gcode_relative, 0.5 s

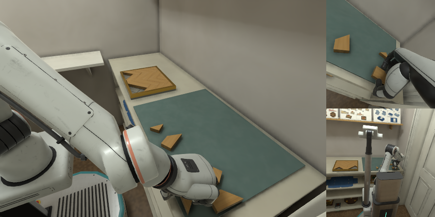R 540 -327 862, 0 0 -100, 100 -6 0, 26, tips 24 33 155, 24 100 157, 9 62 105, -14 57 94, -30 55 85. Base. Camera 398 -493 1326, 31 73 -61, 92 -39 0

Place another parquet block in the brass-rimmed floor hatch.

G91 G1 X0.0 Y0.0 Z0.0 A0.0 B0.0 C0.0 S5.8
M100 (thumb) 0.9 8.3 -2.5
M100 (index) 1.3 -10.4 -3.6
M100 (middle) 0.0 -0.4 -3.8
M100 (ring) 0.0 0.0 -3.5
M100 (little) 0.7 0.7 -3.3
